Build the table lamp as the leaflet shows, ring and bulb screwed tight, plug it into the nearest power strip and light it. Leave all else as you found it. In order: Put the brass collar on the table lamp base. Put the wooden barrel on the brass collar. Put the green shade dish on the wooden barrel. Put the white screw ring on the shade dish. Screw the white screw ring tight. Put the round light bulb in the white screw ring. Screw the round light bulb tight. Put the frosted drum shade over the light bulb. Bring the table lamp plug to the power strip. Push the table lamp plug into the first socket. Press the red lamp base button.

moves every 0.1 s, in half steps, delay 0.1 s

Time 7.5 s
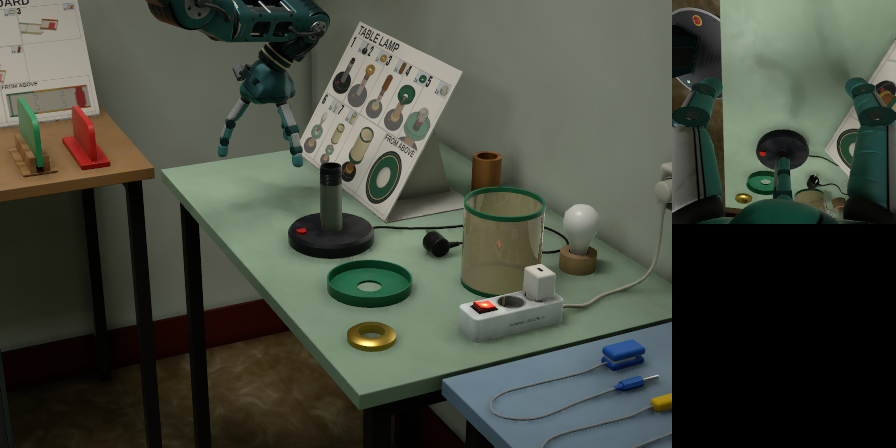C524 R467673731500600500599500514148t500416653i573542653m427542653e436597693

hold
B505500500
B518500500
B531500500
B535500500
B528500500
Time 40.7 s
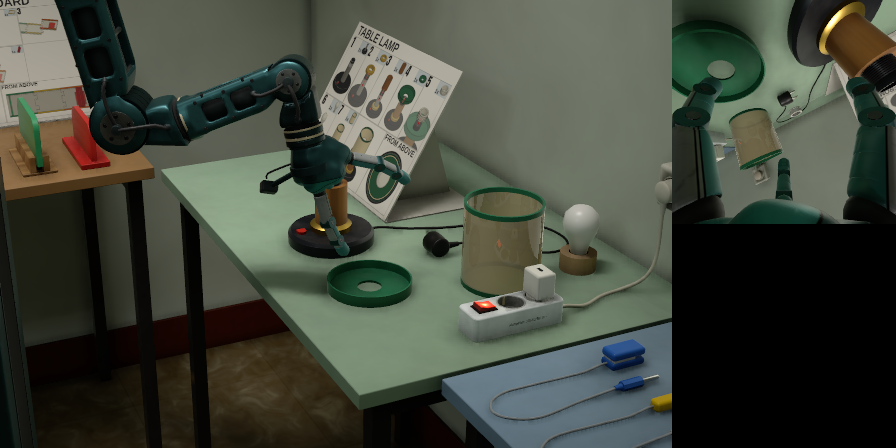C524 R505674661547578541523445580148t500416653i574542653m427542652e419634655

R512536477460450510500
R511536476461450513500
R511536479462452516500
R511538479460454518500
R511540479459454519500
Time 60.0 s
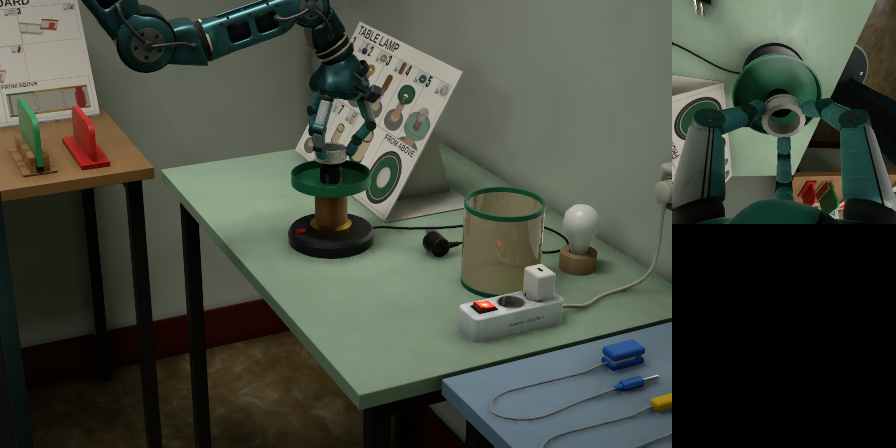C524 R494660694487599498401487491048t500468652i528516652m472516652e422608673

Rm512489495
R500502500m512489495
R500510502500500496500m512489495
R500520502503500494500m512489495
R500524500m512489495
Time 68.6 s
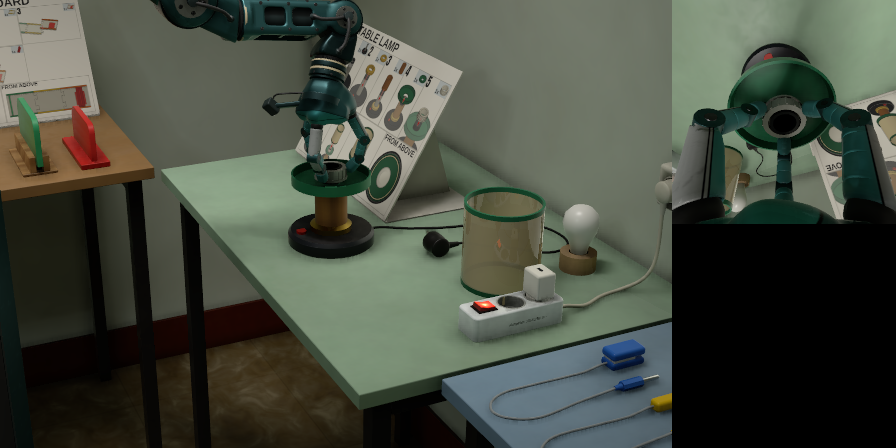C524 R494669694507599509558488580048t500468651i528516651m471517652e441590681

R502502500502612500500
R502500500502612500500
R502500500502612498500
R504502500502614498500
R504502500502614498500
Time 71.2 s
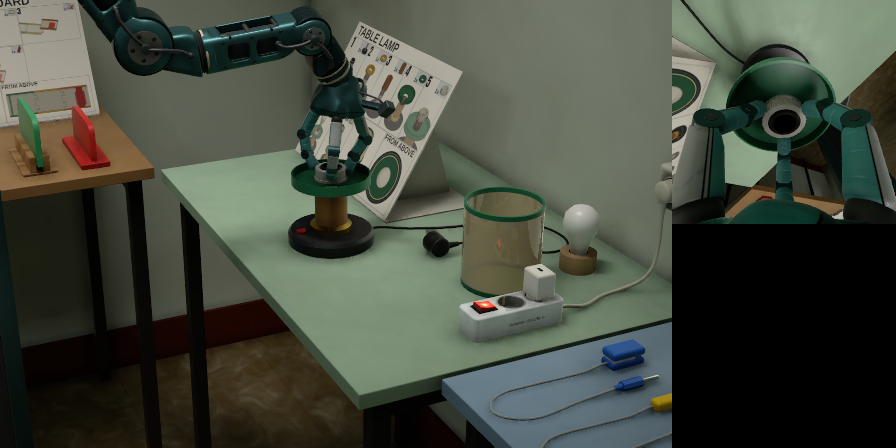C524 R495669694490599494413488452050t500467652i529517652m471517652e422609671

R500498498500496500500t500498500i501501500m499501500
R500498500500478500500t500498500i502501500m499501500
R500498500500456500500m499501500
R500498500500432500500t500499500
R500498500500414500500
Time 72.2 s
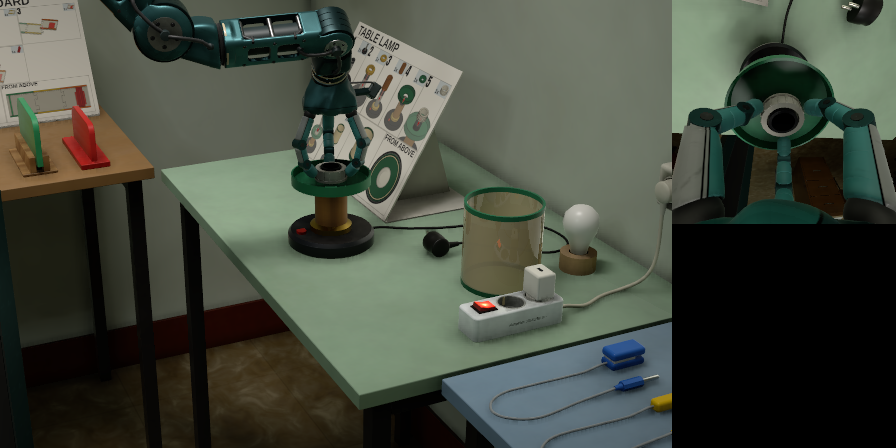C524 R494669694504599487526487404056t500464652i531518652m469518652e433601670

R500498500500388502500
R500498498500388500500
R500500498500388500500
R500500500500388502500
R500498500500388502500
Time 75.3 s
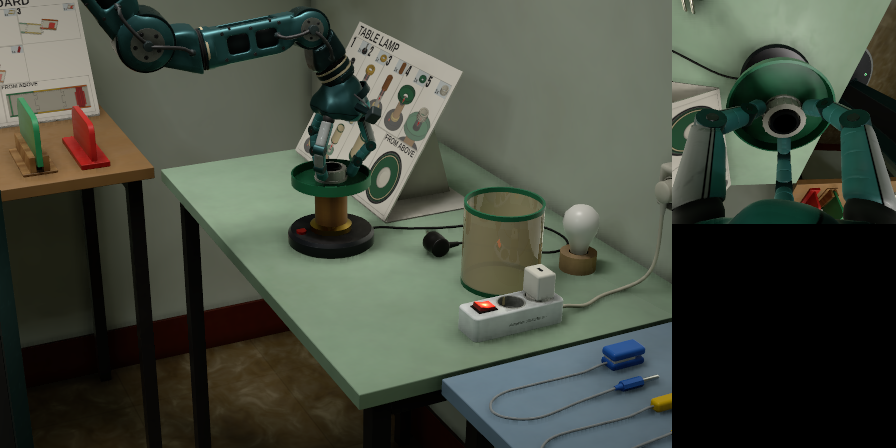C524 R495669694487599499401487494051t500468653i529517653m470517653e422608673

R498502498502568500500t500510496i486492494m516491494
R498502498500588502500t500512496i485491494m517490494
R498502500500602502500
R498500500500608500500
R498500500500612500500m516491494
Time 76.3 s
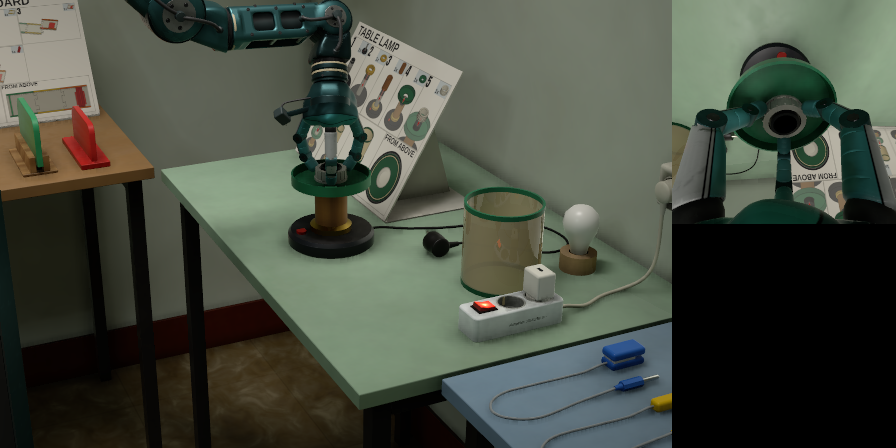C524 R494669694503599513519487597048t500468652i528516652m472516653e437595680

R502500502502612502500
R502500502502612502500
R502500502502614500500
R502500502502614500500
R504500502502612500500
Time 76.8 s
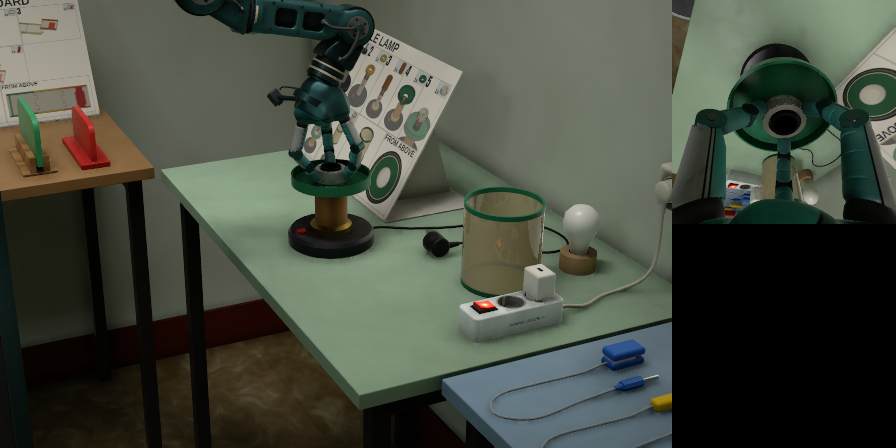C524 R494669694512599505591487540048t500469652i528516652m472516653e444588679

R504500502504612500500
R504500500504614498500
R504502500502614498500
R504500500502614498500
R504500498502614498500
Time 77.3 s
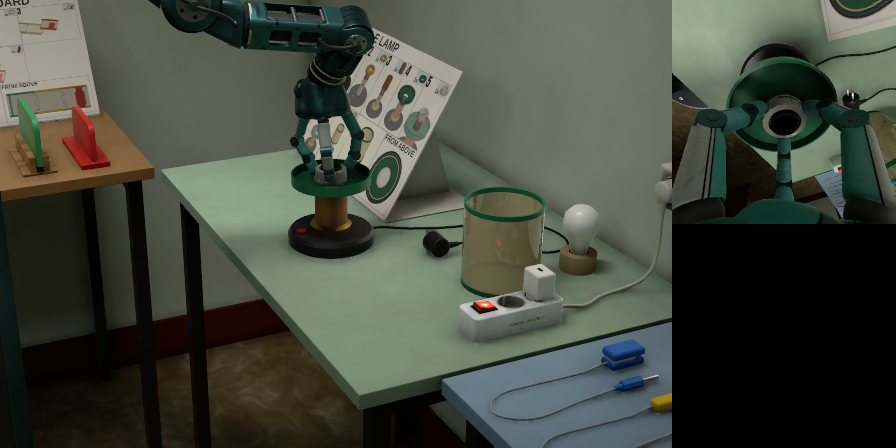C524 R494669695509599490572487432048t500468652i528516652m472516653e438596672

R504502498502614498500
R504500498502614498500
R502500496502614498500
R502500496500614498500
R502500496500612498500
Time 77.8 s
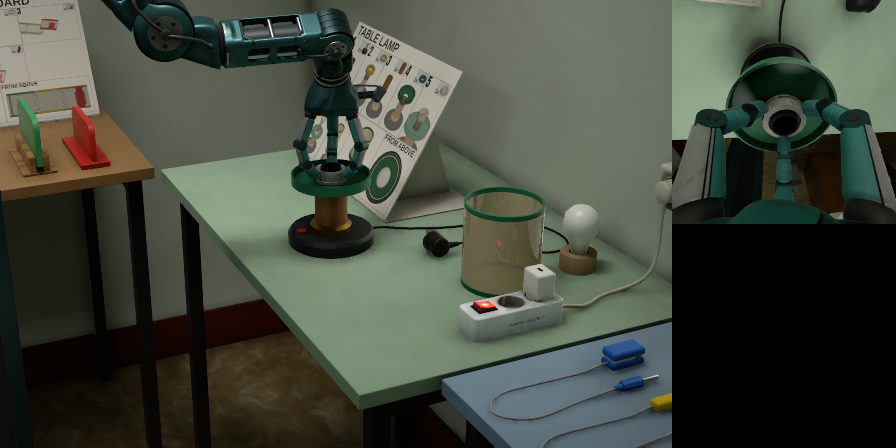C524 R494670695495599488474487404048t500468652i528516652m472516653e427605670

R500500496500608498500
R500500498500586498500
R500500498500560498500
R500500498500532498500
hold
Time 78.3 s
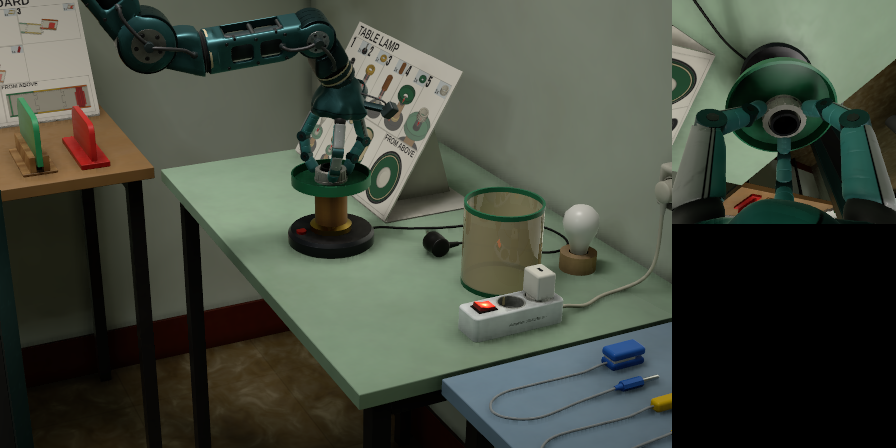C524 R495670695488599494416487448048t500468652i528516652m472516653e423608671

hold
Rt500509497i489494496m512494496
R500498498t500503499i496498499m504498499
R500496500t500499500i501500500m499500500
R500496500498496500500t500499500i501501500
R498496500498480498500t500498500i501501500m499501500
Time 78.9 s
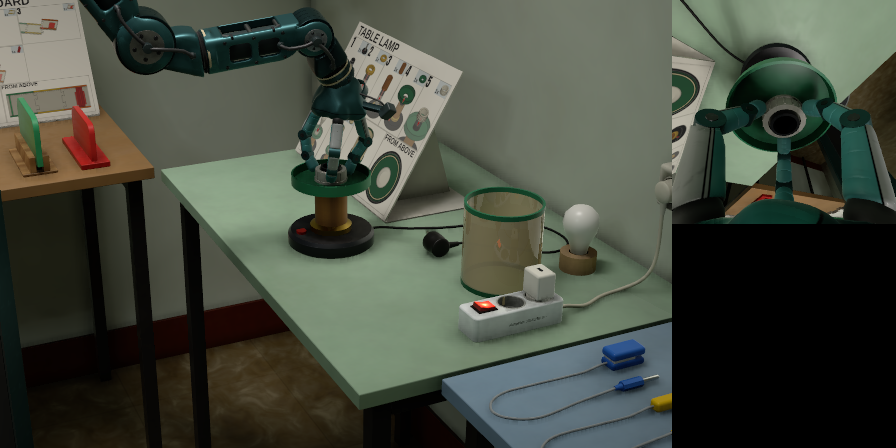C524 R495669694488599494414487451052t500466653i530517652m470517653e423608671

R498496500498458498500t500498500i502501500m498501500
R498498500498432500500t500495500i504502500m496502500
R498500500498412502500i503502500
R500500500500400500500
R500500500500392500500m500500499
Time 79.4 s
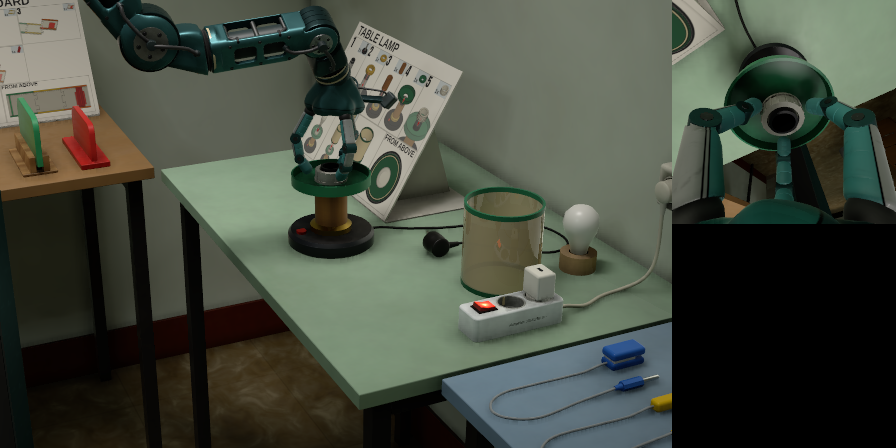C524 R494669694496599487464486408061t500461653i533519653m466519653e426606670

R500500500500388502500
R500500500500388502500t500501500
R500498500500388502500
R500500498500388502500
R500500498500388500500
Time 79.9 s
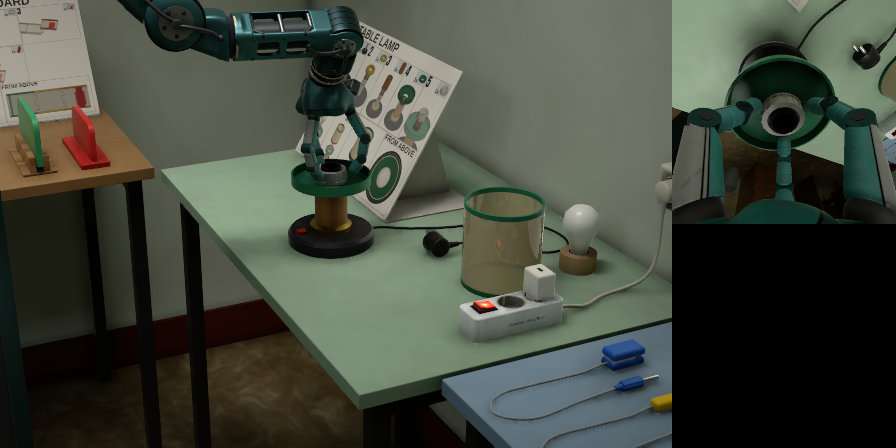C524 R494669694509599489564485424060t500462653i533519653m467519652e437597672

R500498500500388500500
R500498500498388502500
R500498500498388502500
R498500500498388502500
R500500500498388500500
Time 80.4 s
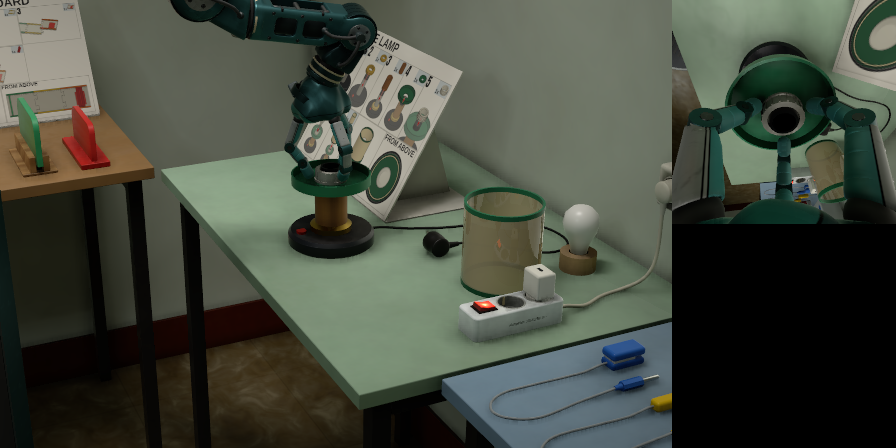C524 R494669694514599502597486519060t500462653i533519653m467519652e443589678

R500500500500388500500
R500500498500388500500
R500500498498390500500
R502500500498388500500
R502500502498388500500
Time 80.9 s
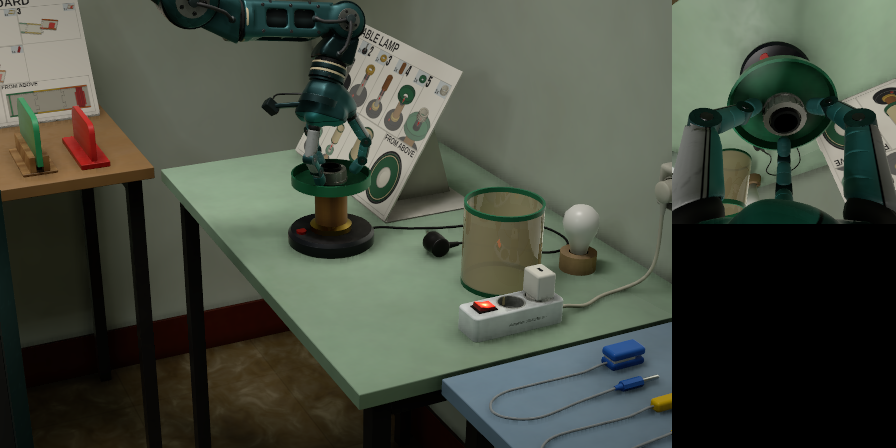C524 R495669694505599513530486594060t500462653i533519653m467519652e437595680

R500500500498388500500
R500500500498388500500
R500500502500388500500
R500500502500388500500
R500500500500388500500
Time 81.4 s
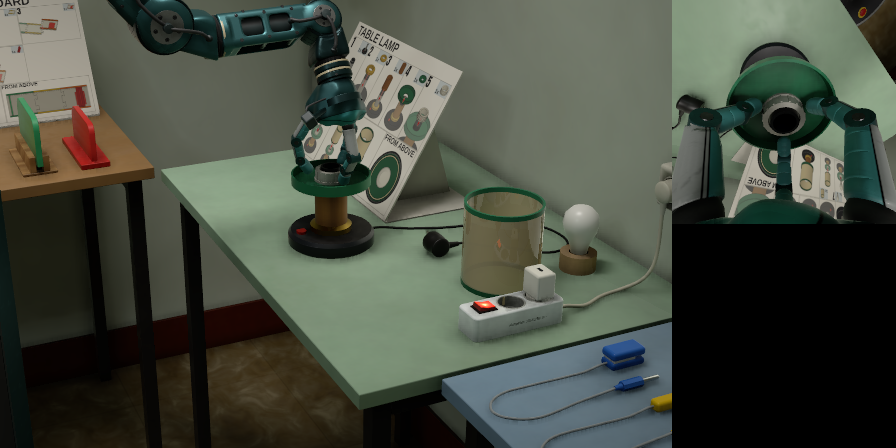C524 R495669694491599510432487572060t500462653i533519653m467519652e427604677

R500500500500388500500
R500500500500394500500
R500500500498416500500
R500500500500440498500
R500502500500468498500
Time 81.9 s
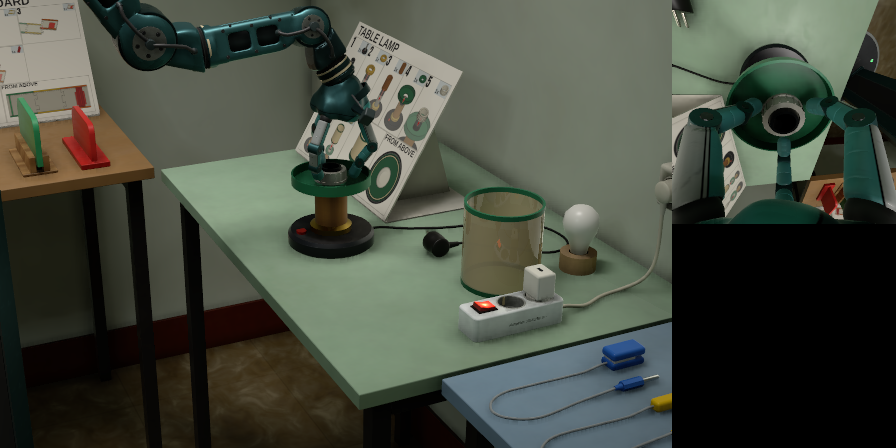C524 R495669694487599498401487495060t500462653i533519653m467519652e422608673

R500500498
hold
hold
R500502500t500503500i497499500m502499500
R500504500t500506500i495497500m507496500
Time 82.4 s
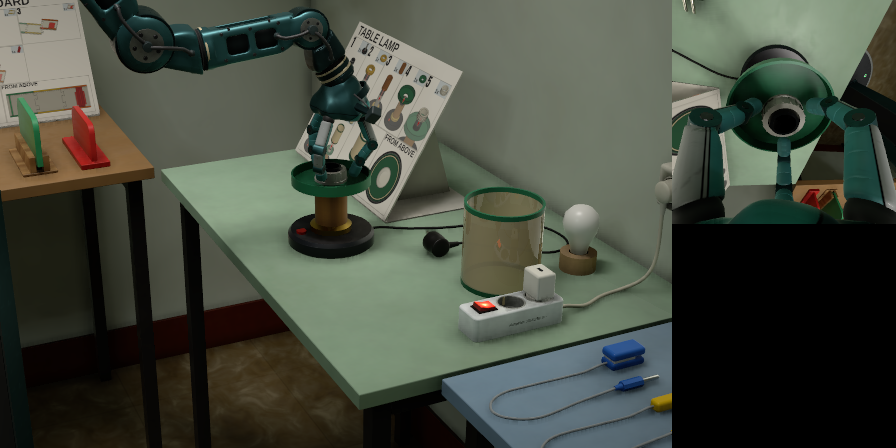C524 R495669694487599498401487491059t500462653i533519653m467519652e422608673

Rm508495500
R500502500500504502500t500506500i496497500m504498500
R500502500502520502500t500501500i499500500m501500500
R500502498504542502500t500507497i492495497m508495497
R498502498502566502500t500513495i484491493m517490493
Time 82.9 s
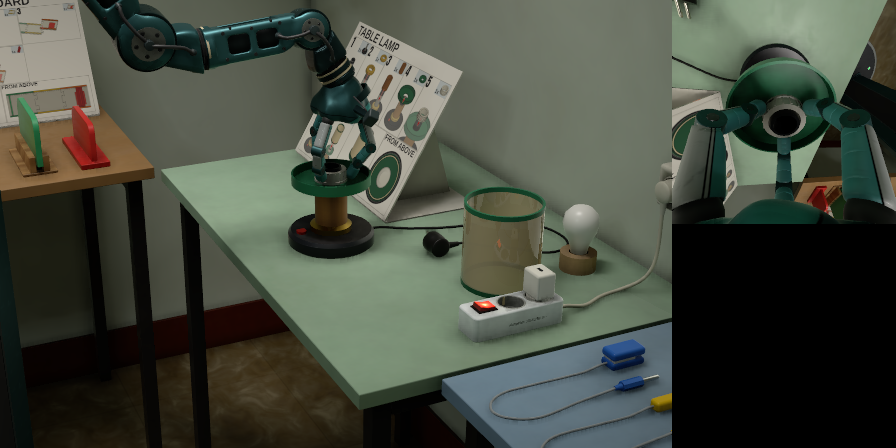C524 R495670694486599501401486507050t500467653i529517653m471517653e423608673

R498502498500582502500t500518493i478487490m523487490
R498502500498594502500t500517494i479488491
R498500500498604502500
R498500500500606500500m521488491
R498500500500606500500
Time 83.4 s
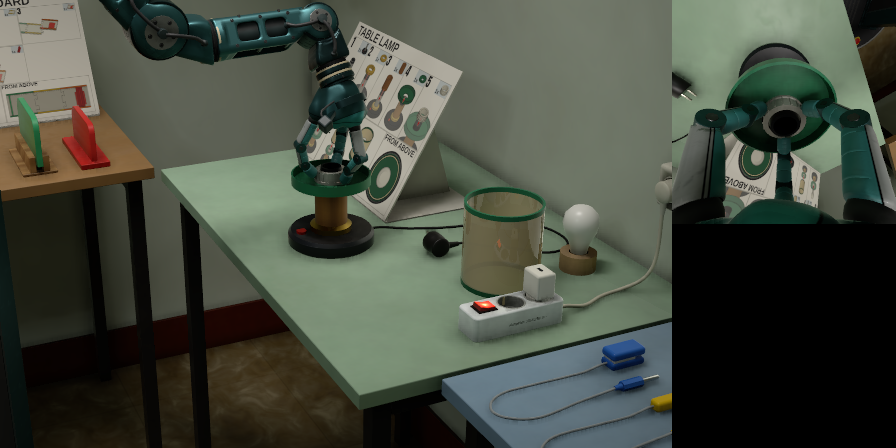C524 R494670694492599512444485582048t500469652i528516652m472516652e428603677

R498500502500608502500
R498500502500608502500
R500500502500606502500
R500500502500606502500
R500500502500606502500
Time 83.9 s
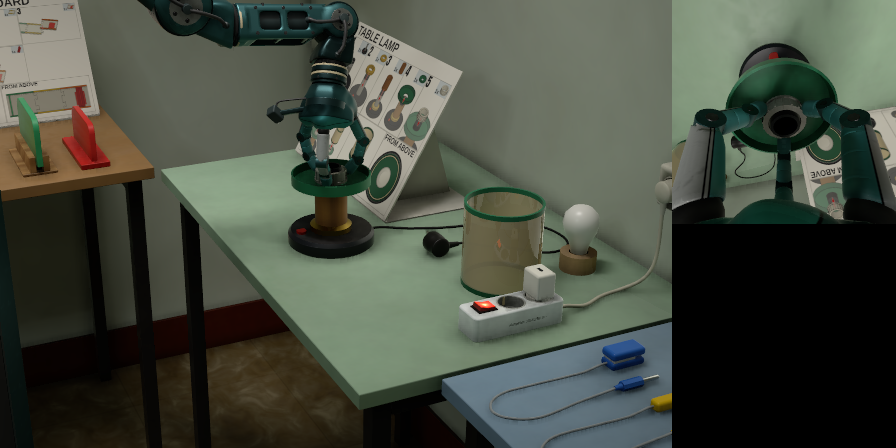C524 R494670694506599513540486590048t500469652i528516652m472516652e438594680

R500500502502606502500
R502500502502606500500
R502500502502608500500
R502500502502608500500
R502500502502606500500
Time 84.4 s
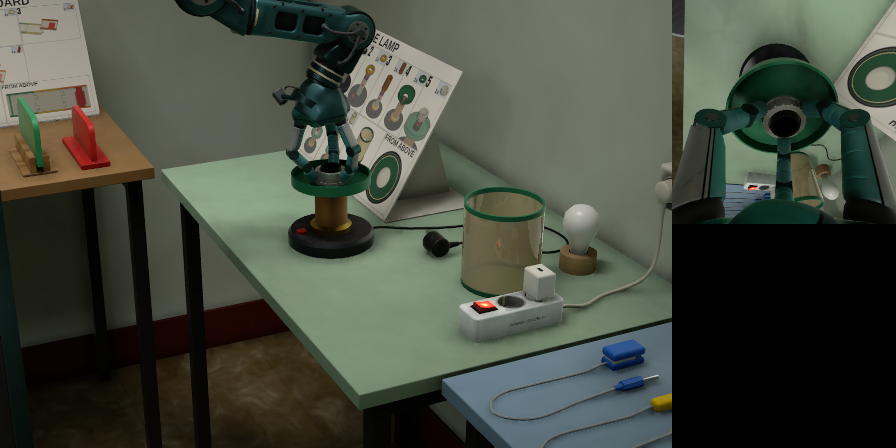C524 R494670694514599502598486514048t500469652i528516652m472516652e444588678

R504500500502606500500
R504500500502608500500
R504500500500608500500
R504500500500606500500
R504500498500608498500
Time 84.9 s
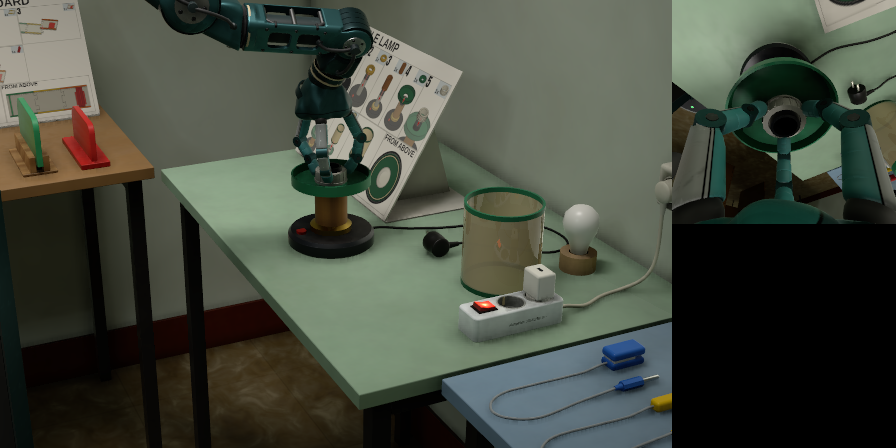C524 R494670695507599489564487425048t500469652i528516652m472516652e439596673

R502498498500608498500
R502498498500608498500
R502500498500606498500
R502498498500596498500
R500498498500584498500i479489492
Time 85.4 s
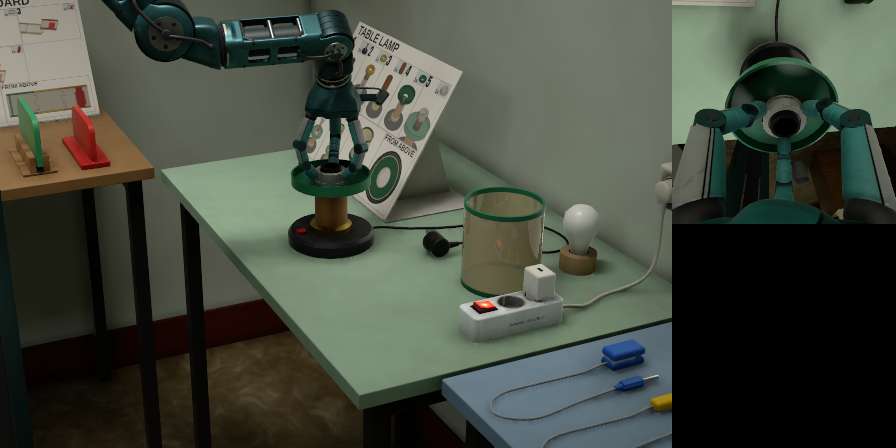C524 R494670695494599487473486405048t500469652i528516652m472516652e429604670

R500498498498570498500
R500498498498560498500
R502498496498548498500
R504498496498538498500
R500500498500498500500 B500500500
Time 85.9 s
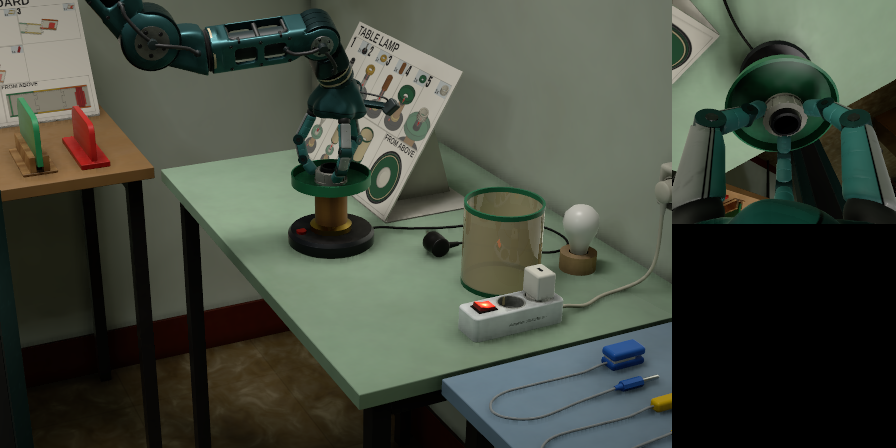C524 R494670695489599491431486429048t500468652i529517652m473516652e425607670

hold
hold
hold
hold
Rt500514495i481490492m517491492
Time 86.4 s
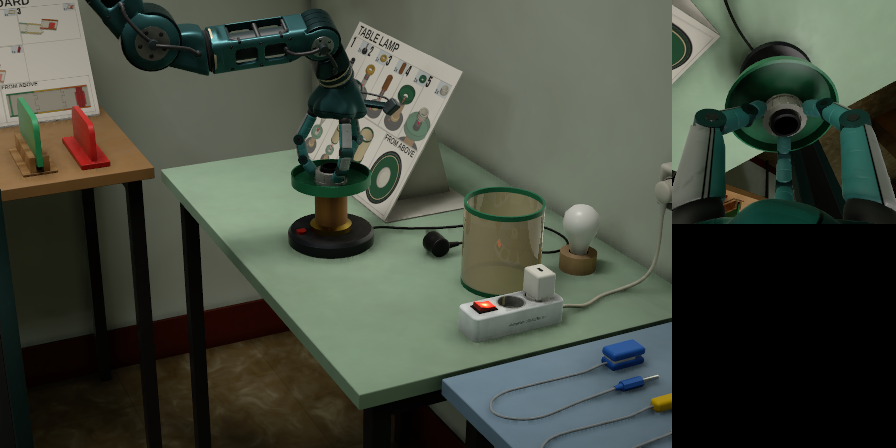C524 R494670695490599490436486425048t500468652i529517652m473516652e425607670

R498498498t500506499i492496498m507496498
R498496500t500499500i501500500m499500500
R498496500500494500500
R498498500498474498500t500499500i501501500m499501500
R498500500498452498500t500499500i501501500m498501500
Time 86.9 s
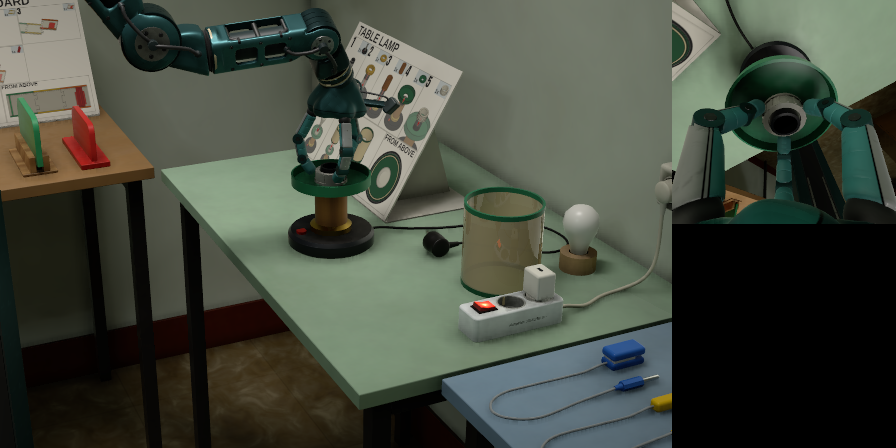C524 R494670695491599489442486419052t500465653i531518653m471516652e425607670

R498500500498422500500t500496500i504502500m496503500
R500500500500398500500t500489499i509505499m491505500
R500500500500390500500t500484499i512507499m487507500
R500498500500388500500t500486500i511507500m487507500
R500498500502386500500
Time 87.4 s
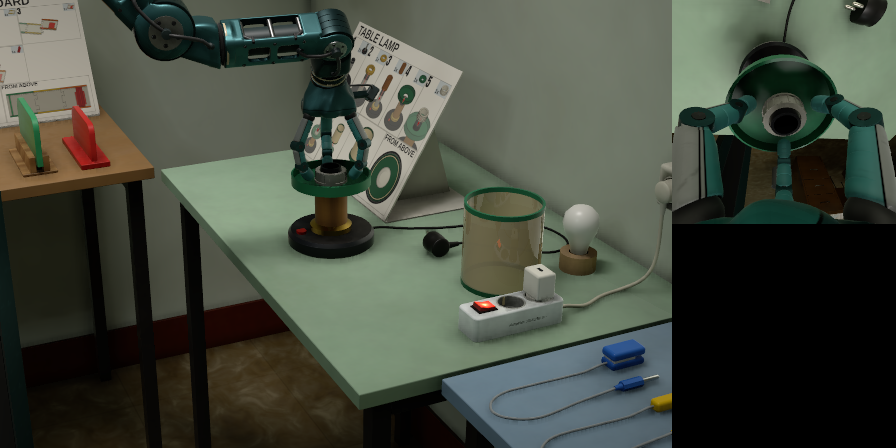C524 R494670695505599486529485405080t500450652i542524652m459523653e433601671

R498500500502388502500t500497500
R498500500500388502500
R500500498500388500500
R500498498500388500500
R500498500500386500500
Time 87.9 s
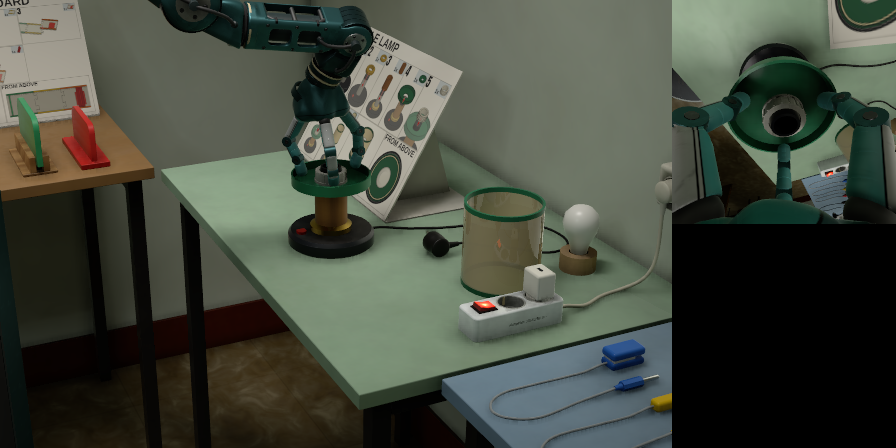C524 R494670694514599497597486480088t500447652i545526653m455526652e442592675

R500498500500386500500t500501501
R500498500498388500500
R500500500498388500500
R500500500500388500500
R500500500500388500500
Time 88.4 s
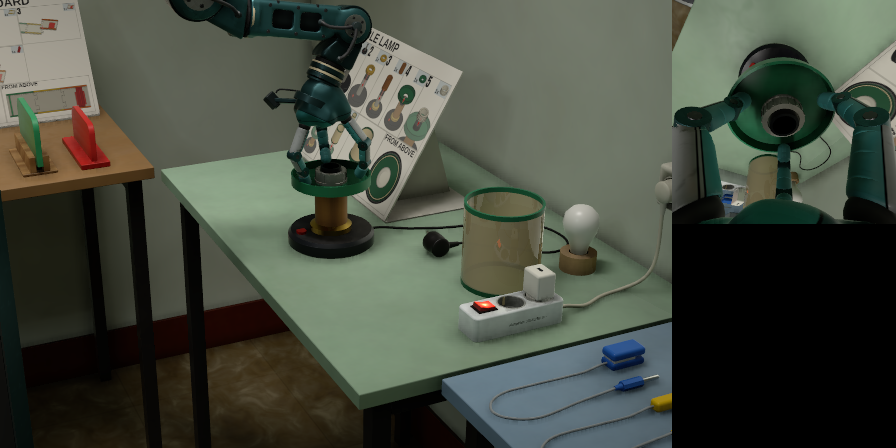C524 R494670694509599511564486576087t500448653i545526653m455526652e440592680

R502500500500388500500
R502500500500386498500
R500494498500394498500
R493474487500436500500
R485454472
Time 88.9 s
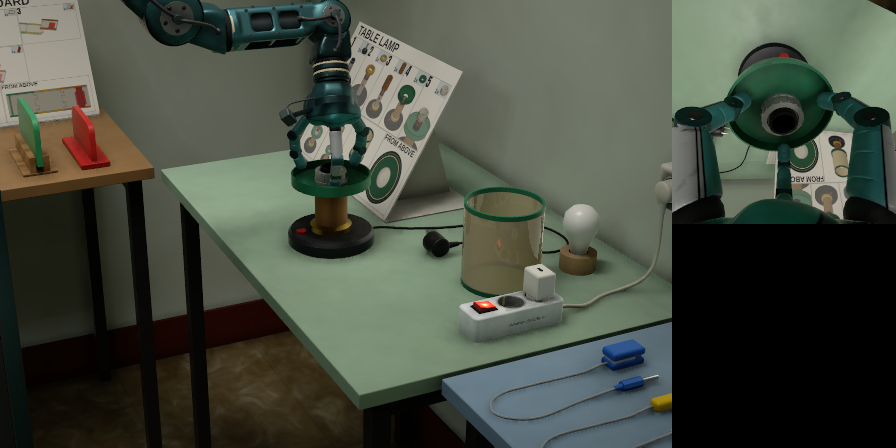C524 R494667693496599514478485596087t500448653i545526653m455526652e431601678

R472456444504502500500
R461472419506508501500
R452496406508510501500
R451514402508512503500
R451524404508512503500
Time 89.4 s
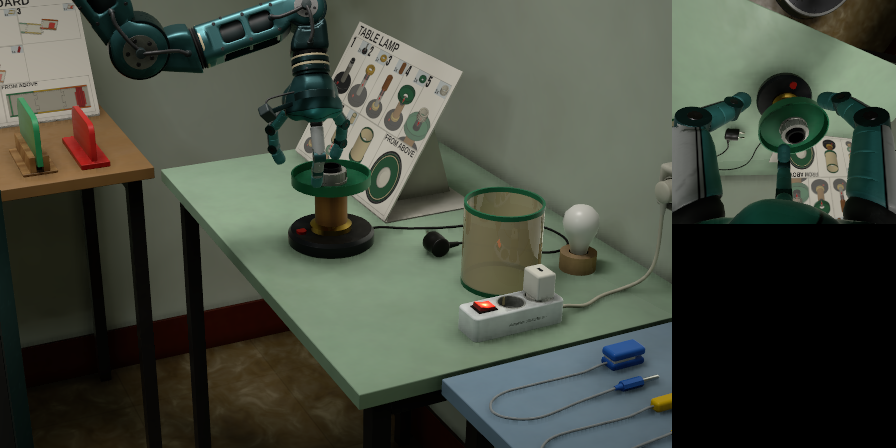C524 R483662672497598520483480597087t500448653i545526653m455526652e418611666

R454528406508514501500
R454530406508516501500
R454530408508516501500
R459524421506514501500
R469518438504512500500
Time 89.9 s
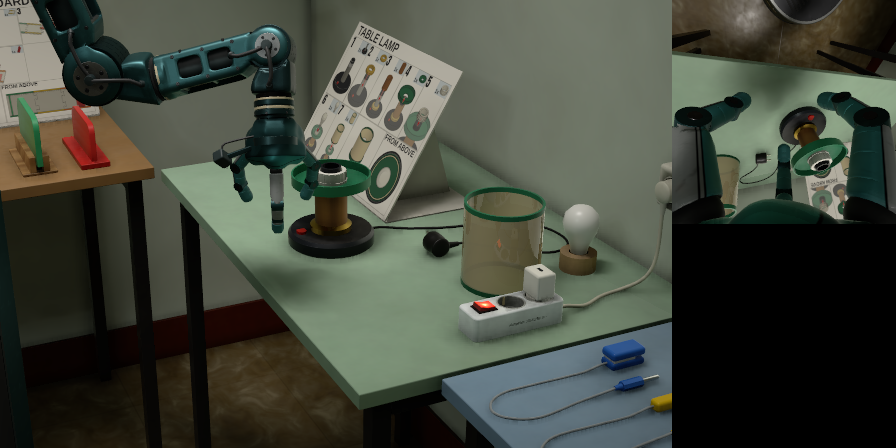C524 R471669648499596528497472596087t500448653i545526653m455526652e406617656

R484510466
hold
R500502500
hold
hold
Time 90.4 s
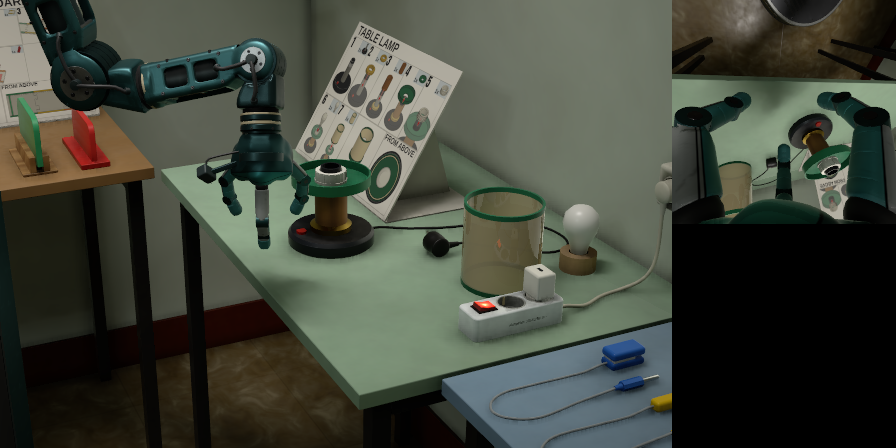C524 R469671643500596528499472596087t500448653i545526653m455526652e404617654

B505500504
B514500512
B524500520
R508502501500502502500 B534501526
B543501533
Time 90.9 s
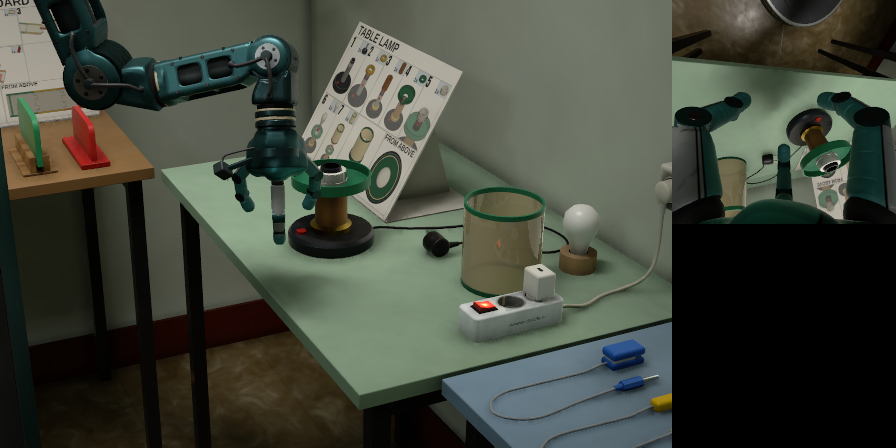C524 R478670648498596528494472596087t500448653i545526653m455526652e414617655

B550501539
R504502501 B556502546
R501502502500498500500 B561503553
B565503556
B566503557
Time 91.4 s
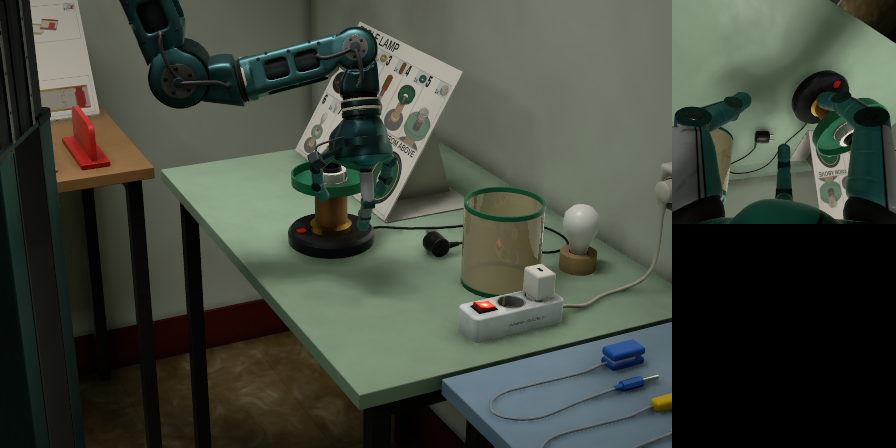C524 R511670664493596527476472593087t500448653i545526653m455526652e446617658

B567503559
B566503558
B564503556
B559503553
R497498501 B554503547
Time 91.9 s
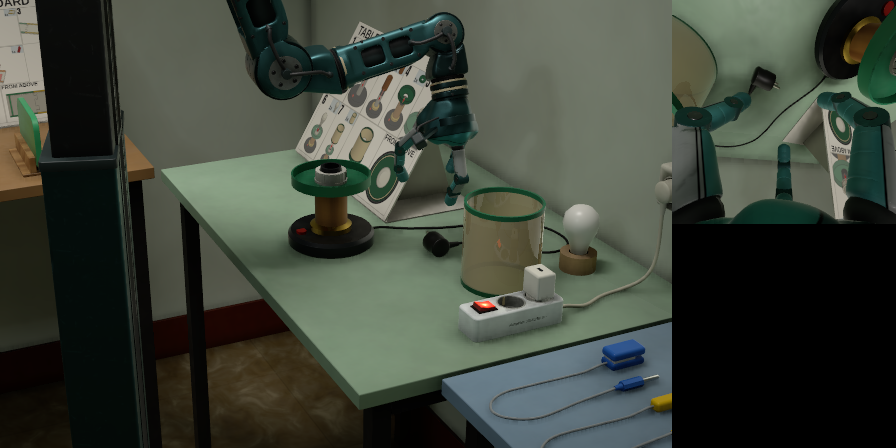C524 R543671689487596525456472585087t500448653i545526653m455526652e480617670

B547502540
B539502533
B530501526
B521501517
R495498496 B511501509
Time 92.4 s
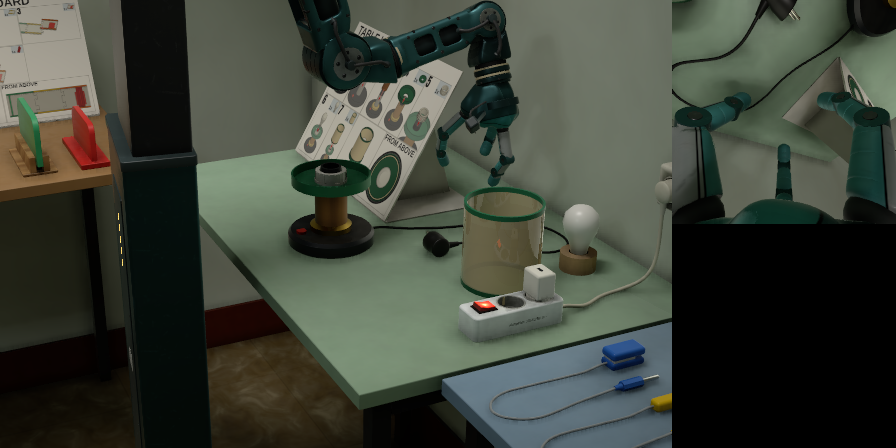C524 R558671706484596523446472580087t500448653i545526653m455526652e498617679

hold
hold
hold
hold
hold
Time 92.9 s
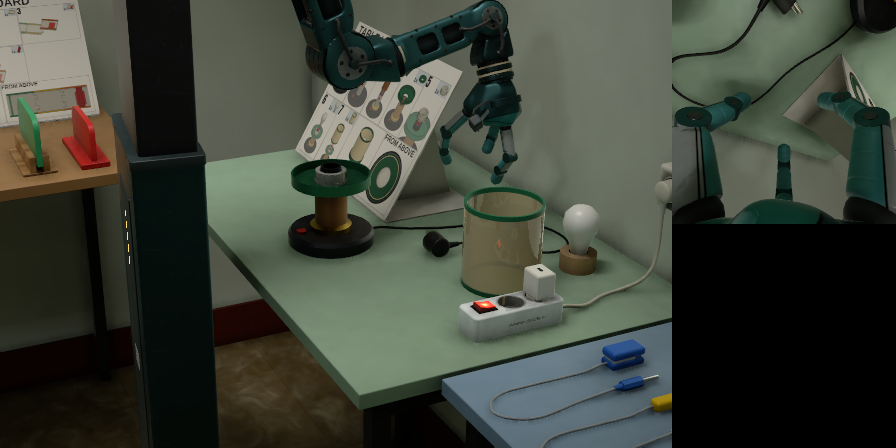C524 R558670706484596523446472579087t500448653i545526653m455526652e498617679

hold
hold
hold
R498498499
hold
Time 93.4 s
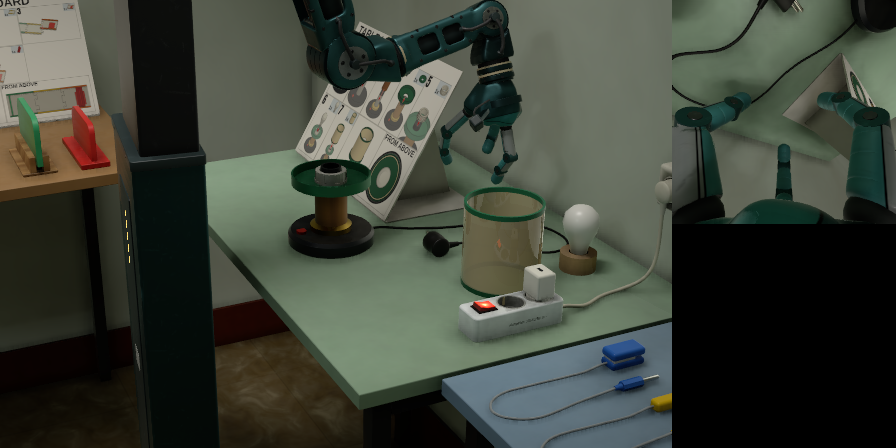C524 R558671707484596523446472579087t500448653i545526653m455526652e498617679

R511498491500504500500 B500500500
R526496472500512500500
R543492453500518500500
R556488438500524500500
R564486428500526500500
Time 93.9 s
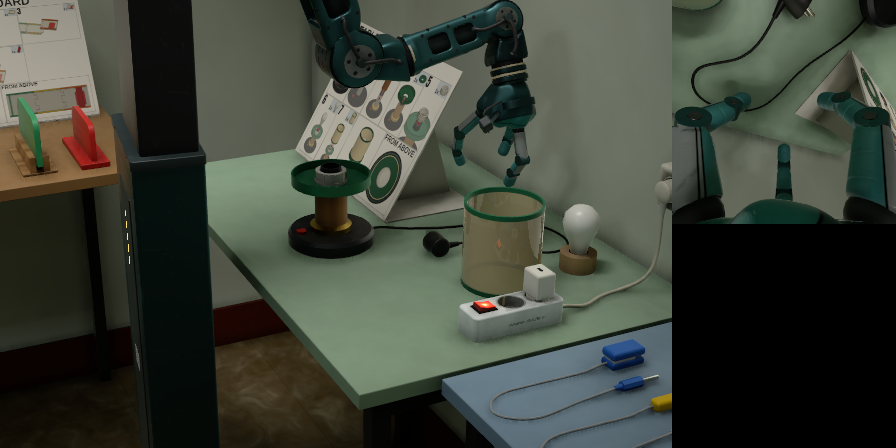C524 R567669697487596525457471585087t500448653i545526653m455526652e504616678

R567486425500526500500
R567486425498524499500
R568486427498524499500
R567494428498522499500
R565504427498520499500
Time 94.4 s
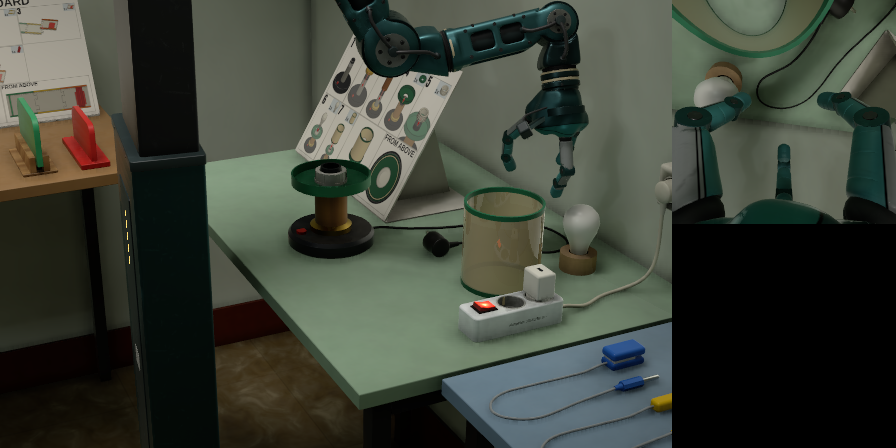C524 R586666677493596528477471593087t500448653i545526653m455526652e520609672

R557516436500518500500
R544526451500514500500
R526522470498508499500
R510510488
hold
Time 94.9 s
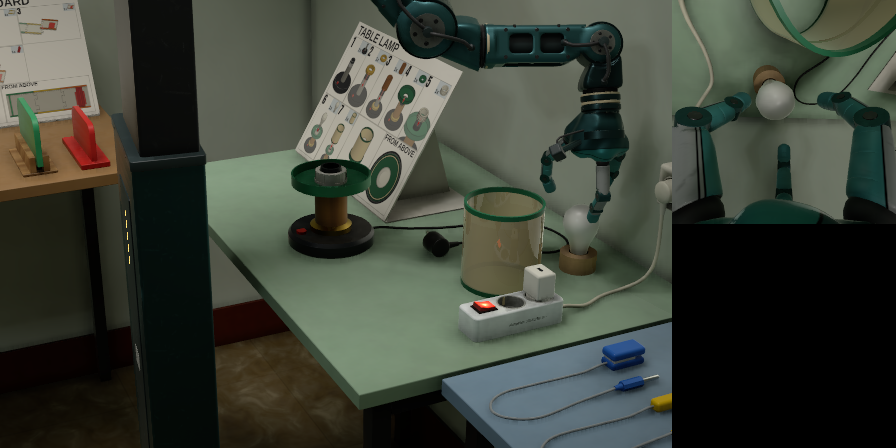C524 R596671665496596529487471595087t500448653i545526653m455526652e530601667

hold
hold
hold
R503500500
hold
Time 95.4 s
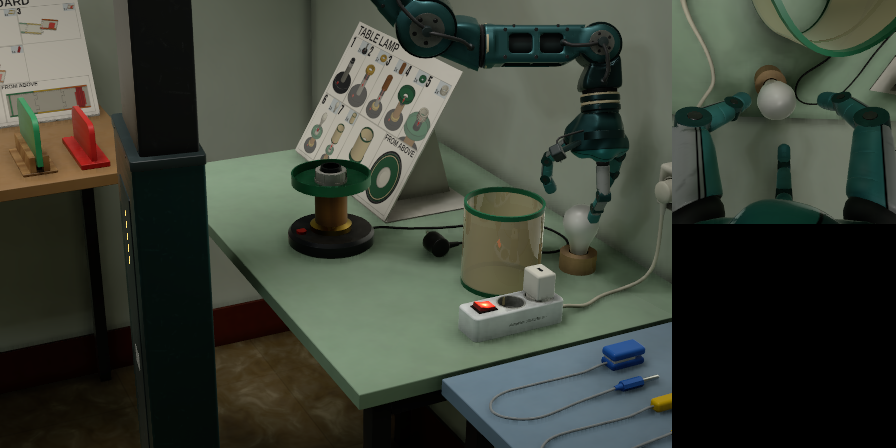C524 R596671665496596528487471595087t500448653i545526653m455526652e530601667

R502500501
hold
hold
hold
R498522499t500505500i495497500m505497500
R496544499t500511500i491495500m510494500
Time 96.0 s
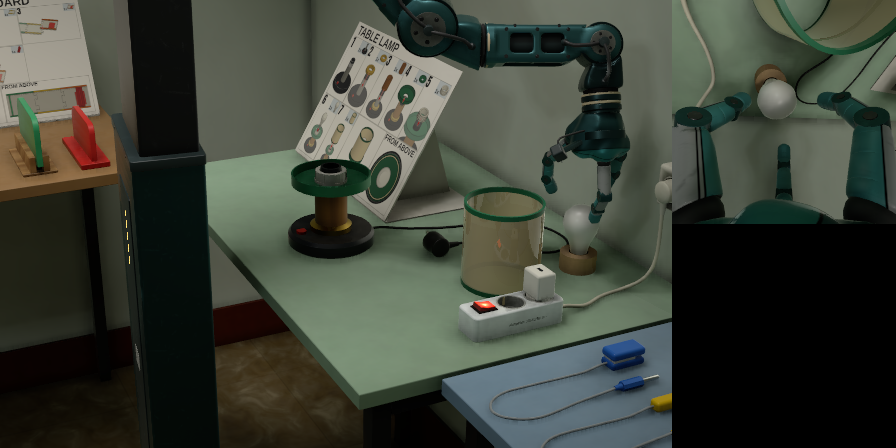C524 R596672666496596528487471595086t500449653i545526653m456526652e531601667

R496546499t500512500i490494500m510494500
R498538499t500512500i489494500m510494500
R500528500t500511500i489494500m510494500
R500520500t500505499i495497499m505497499
R500510500t500509497i490494497m510494497
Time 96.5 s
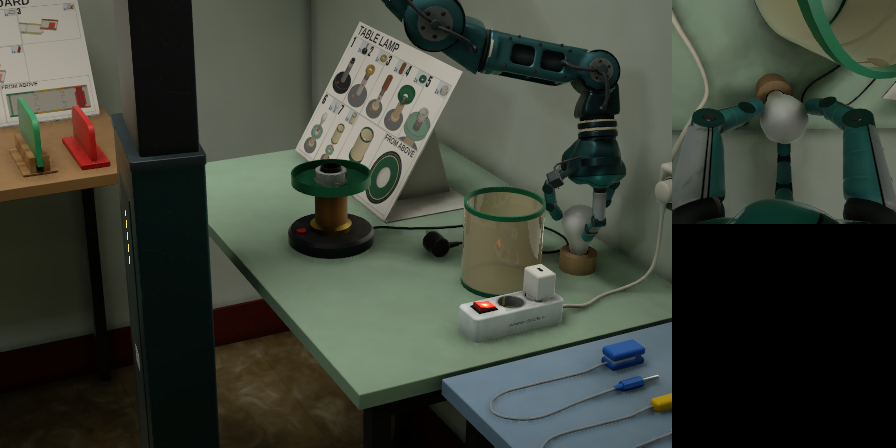C524 R596682665496596529487471595055t500465653i531518653m468518653e533599667

Rt500512496i486492495m515491495
Ri486492495
Rm516491495
hold
hold
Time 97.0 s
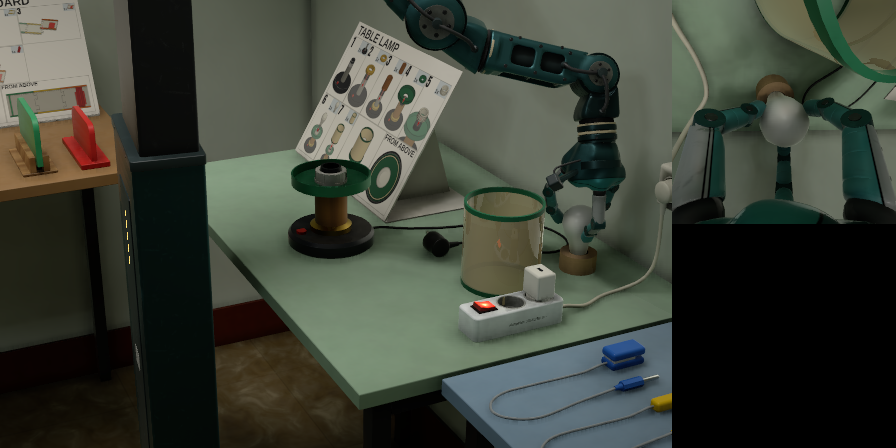C524 R595682665496596528487471595052t500467652i530517652m469518652e534599667

R502472501499500502500m515492495
R502442501
R500416500
R497400500
R499392502
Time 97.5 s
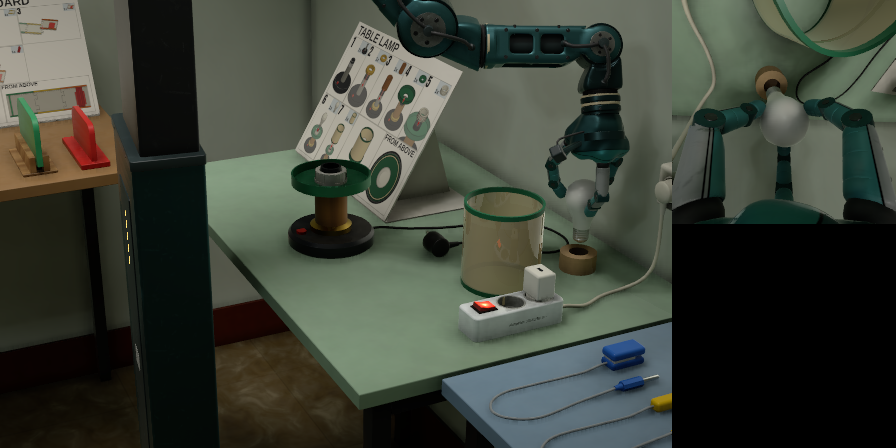C524 R596665665496596528487472595052t500467652i530517652m469518652e530602668

R502394501
R502408501
R500430500
R500462500
R500486500
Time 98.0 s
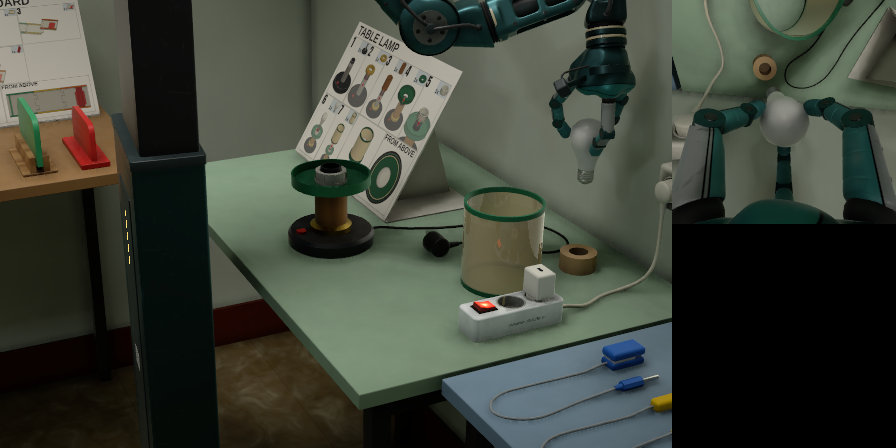C524 R596644666496596528487472595052t500467652i530517652m469518652e532600668

hold
hold
hold
Ri486493496m515492495 B495500501
Ri486493496m515492495 B487500503
Ri486493496m515492495 B477500506
